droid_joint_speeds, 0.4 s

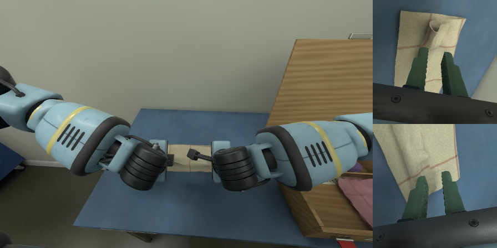R joints 127 26 -109 129 -132 83 16, 472 -73 52, 62 3 -79, 79 6 62, 20. L joints 135 28 -116 134 52 -82 27, 456 110 56, 61 5 -79, 79 4 61, 19. Torso joints 380. Base. Head 5 42. Camera 207 7 449, 74 6 -67, 9 -100 0

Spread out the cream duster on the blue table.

[0.05, 0.00, 0.24, -0.49, 0.90, -0.17, -0.62, 0.85, 0.09, 0.07, 0.16, -0.46, 0.91, 0.33, -0.71, 0.86, -0.006, 0.000, 0.000, 0.000, 0.00, 0.00]
